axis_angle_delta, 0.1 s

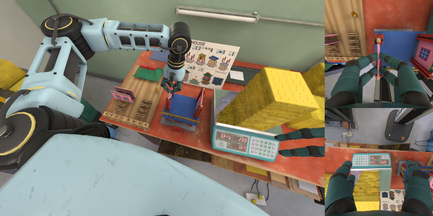R 302 -282 1196, 0 0 -100, -21 98 0, 112, tips 19 -66 131, 19 66 131, -19 66 131, -19 -66 131. L 434 131 1075, 0 3 -100, 14 -99 -3, 0, tips 19 6 130, 19 -8 131, -19 -8 130, -19 6 130. Base. Head 25 60. Camera 114 27 1469, 45 21 -87, 43 -91 0

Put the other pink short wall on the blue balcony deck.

right position: 0.0 0.0 0.0; rotation: -1.00 0.06 0.02 0.1; thumb: 0.0 0.0 0.0; index: 0.0 0.0 0.0; middle: 0.0 0.0 0.0; ring: 0.0 0.0 0.0
left position: 0.0 0.0 -2.1; rotation: -0.47 -0.86 -0.20 0.2; thumb: 0.0 -1.9 -1.0; index: 0.0 2.9 -1.9; middle: 0.0 2.9 -2.0; ring: 0.0 -2.7 -1.7
base: 0.0 0.0 0.0
